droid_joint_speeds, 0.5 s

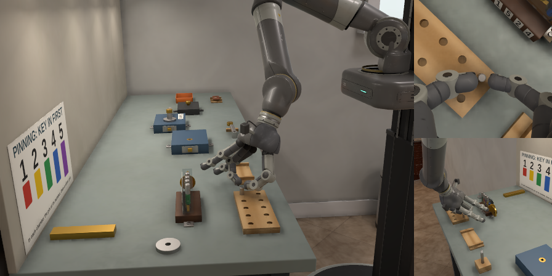R joints 23 59 50 127 57 -41 13, 560 225 39, 45 25 -85, 58 -81 7, 12, tips 0 -19 158, 30 121 160, 0 17 160, -30 122 160. Torso joints 865. Base. Camera 791 1256 504, -13 -95 -30, -99 14 -3

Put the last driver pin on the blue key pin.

[0.00, 0.02, -0.01, -0.01, -0.02, 0.00, 0.01, 0.96, 0.000, 0.011, 0.000, 0.000, 0.000, 0.000, 0.000, -0.010, 0.000, 0.000, 0.000, 0.000, 0.000, 0.000, 0.000, 0.000]
